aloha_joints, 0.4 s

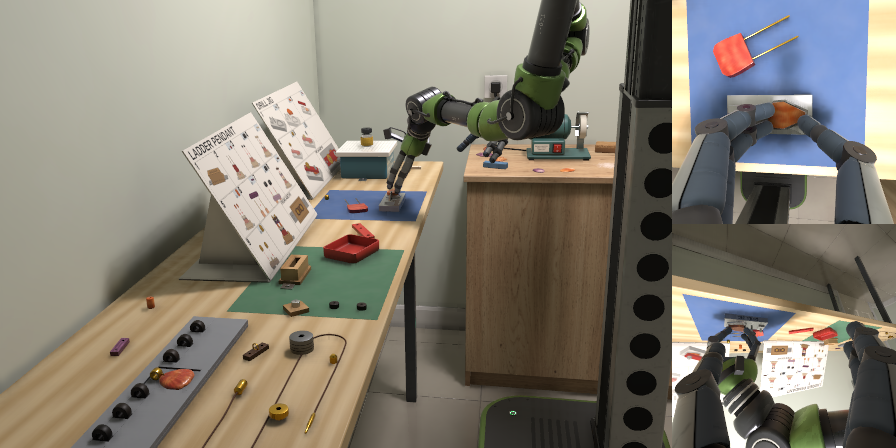R joints -79 -50 134 -54 -91 -22, 261 -121 145, 58 40 -71, -52 85 6, 126, tips 0 -75 146, 12 74 147, -12 74 147. L joints -46 8 85 14 -57 118, 464 -141 49, 40 9 -91, -8 -99 -13, 25, tips 0 24 145, 12 -18 145, -12 -19 147. Torso joints 769. Base. Camera 181 1624 542, 24 -92 -32, -97 -23 -5
[-0.804, 0.137, 1.478, 0.253, -0.987, 2.053, 0.20, 0.000, 0.024, 0.145, 0.012, -0.018, 0.145, -0.012, -0.019, 0.147, -1.377, -0.875, 2.338, -0.941, -1.592, -0.379, 1.00, 0.000, -0.075, 0.146, 0.012, 0.074, 0.147, -0.012, 0.074, 0.147, 0.769, 0.000, 0.000, 0.000]

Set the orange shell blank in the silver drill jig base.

[-0.805, 0.137, 1.465, 0.255, -0.975, 2.050, 0.08, 0.000, 0.020, 0.144, 0.012, -0.019, 0.145, -0.012, -0.012, 0.145, -1.377, -0.875, 2.338, -0.941, -1.592, -0.379, 1.00, 0.000, -0.075, 0.146, 0.012, 0.074, 0.147, -0.012, 0.074, 0.147, 0.769, 0.000, 0.000, 0.000]
